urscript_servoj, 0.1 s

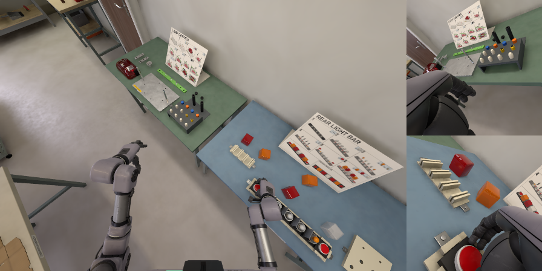R joints -35 2 108 -21 -42 39, 265 -323 36, 0 0 -100, 91 -42 0, 50, tips 15 14 124, 23 78 125, 5 79 126, -12 42 57, -28 39 52. L joints -10 14 132 10 -84 10, 400 309 232, 0 0 -100, -100 0 0, 96, tips 15 12 123, 26 -105 124, 5 -106 125, -16 -106 122, -40 -102 103. Torso joints 652. Base. Head 0 66. Camera 220 0 892, 41 0 -91, 0 -100 0
servoj([-0.6069, 0.0421, 1.8890, -0.3685, -0.7254, 0.6753]) # right
rq_move(122) # right
set_thumb([0.015, 0.014, 0.124]) # right
set_index([0.023, 0.078, 0.125]) # right
set_middle([0.005, 0.079, 0.126]) # right
set_ring([-0.012, 0.042, 0.057]) # right
set_little([-0.028, 0.039, 0.052]) # right
servoj([-0.1830, 0.2499, 2.3010, 0.1691, -1.4582, 0.1669]) # left
rq_move(0) # left
set_thumb([0.015, 0.012, 0.123]) # left
set_index([0.026, -0.105, 0.124]) # left
set_middle([0.005, -0.106, 0.125]) # left
set_ring([-0.016, -0.106, 0.122]) # left
set_little([-0.040, -0.102, 0.103]) # left
set_torso([0.652])
set_base([0.000, 0.000, 0.0000])
set_head([0.0008, 1.1492])

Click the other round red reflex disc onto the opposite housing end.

servoj([-0.6117, 0.0427, 1.9087, -0.3628, -0.7391, 0.6681]) # right
rq_move(120) # right
set_thumb([0.015, 0.013, 0.124]) # right
set_index([0.023, 0.079, 0.125]) # right
set_middle([0.005, 0.079, 0.125]) # right
set_ring([-0.012, 0.040, 0.063]) # right
set_little([-0.028, 0.038, 0.057]) # right
set_base([0.000, 0.000, -0.0001])
